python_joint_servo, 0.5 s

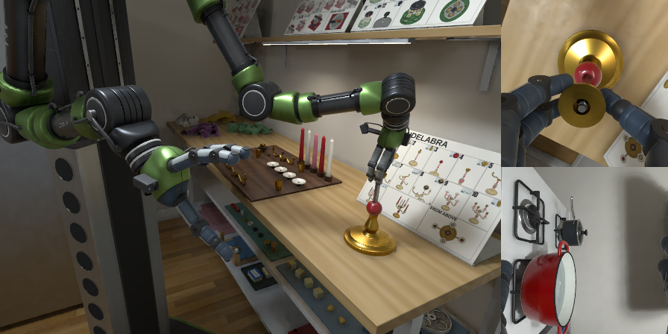R joints 10 -36 141 0 -63 0, 437 -286 342, 97 -18 -14, 14 -2 99, 126, tips 0 -75 146, 12 74 147, -12 74 147. L joints -2 25 77 -36 -98 -115, 604 261 207, -16 -4 -99, 29 95 -8, 20, tips 0 19 146, 12 -18 146, -12 -18 147. Torso joints 816. Base. Camera 612 -606 535, -38 85 -36, 91 41 0
right.servo_j([0.175, -0.633, 2.461, -0.008, -1.092, 0.007])
right.gripper.move(0.126)
right.move_thumb(0.000, -0.075, 0.146)
right.move_index(0.012, 0.074, 0.147)
right.move_middle(-0.012, 0.074, 0.147)
left.servo_j([-0.036, 0.442, 1.352, -0.634, -1.704, -2.003])
left.gripper.move(0.020)
left.move_thumb(0.000, 0.019, 0.146)
left.move_index(0.012, -0.018, 0.146)
left.move_middle(-0.012, -0.018, 0.147)
torso.move(0.816)
base.move(0.000, 0.000, 0.000)

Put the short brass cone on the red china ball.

left.servo_j([-0.036, 0.435, 1.229, -0.627, -1.599, -1.927])
left.gripper.move(0.018)
left.move_thumb(0.000, 0.019, 0.145)
left.move_middle(-0.012, -0.016, 0.146)
